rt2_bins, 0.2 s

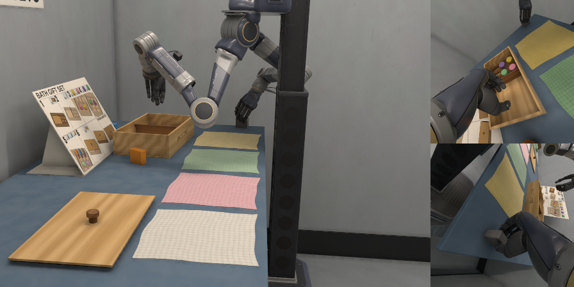R 65 -351 42, 39 -17 -90, 25 97 -7, 19, tips 16 28 124, 21 63 126, 4 63 125, -13 60 122, -27 59 109. L 371 141 202, 0 0 -100, 1 100 0, 30, tips 15 -24 124, 21 -69 125, 4 -69 125, -12 -70 121, -27 -72 109. Base. Camera 34 1750 475, 8 -96 -26, -100 -8 2

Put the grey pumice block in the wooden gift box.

0 128 128 135 128 128 128 243 128 128 128 128 128 128 128 128 128 128 128 128 128 128 128 128 128 128 128 128 128 176 128 128 128 128 128 128 128 128 128 128 128 128 128 128 128 128 128 128
